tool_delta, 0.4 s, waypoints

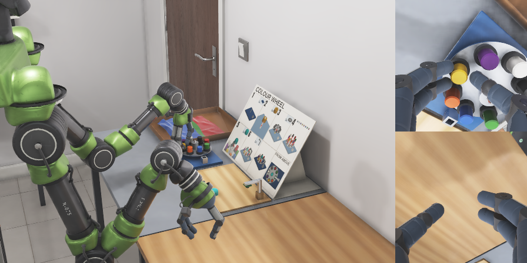R -6 829 1223, 8 100 4, -94 7 32, 40, tips 0 -29 145, 12 27 146, -12 28 147. L -75 909 1955, -1 100 -1, 60 1 80, 19, tips 0 19 145, 12 -17 146, -12 -18 147. Base. Camera 972, -1 40 92, 100 2 0

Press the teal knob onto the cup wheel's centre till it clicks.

R500500500501500499499t500500500i500499500m500500500 L495496476500500500501t500500500i500499500m500500500 B500500500
